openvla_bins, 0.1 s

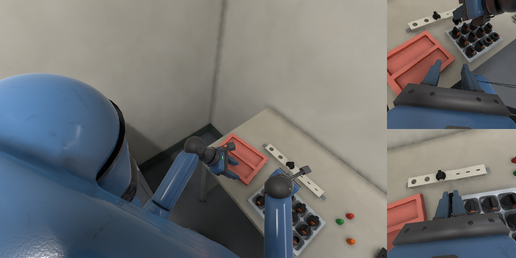R 390 204 760, 57 9 82, 59 65 -48, 11. L 168 167 754, 73 47 50, -11 80 -59, 49. Base. Camera 1603, 0 -59 -80

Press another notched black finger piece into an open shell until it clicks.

123 144 116 129 127 128 1 128 128 128 128 128 128 134 128 128 128
